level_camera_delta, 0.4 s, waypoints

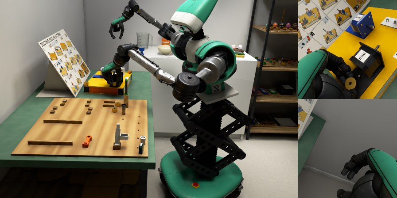R -194 325 1829, 0 100 0, -98 0 18, 26, tips 15 26 124, 24 68 125, 7 67 125, -10 40 66, -22 39 59. L -158 466 1332, 8 99 14, 87 0 -50, 16, tips 14 -29 124, 23 -63 125, 5 -56 123, -10 -43 56, -22 -41 51. Base. Camera 1378, 1 38 92, 100 -3 0

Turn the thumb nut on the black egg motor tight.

R500500501500500500500t500500500r500500500l500500500 L501500505501502500506t500502499i501497500m500496500r500500500l500500500 B500500500
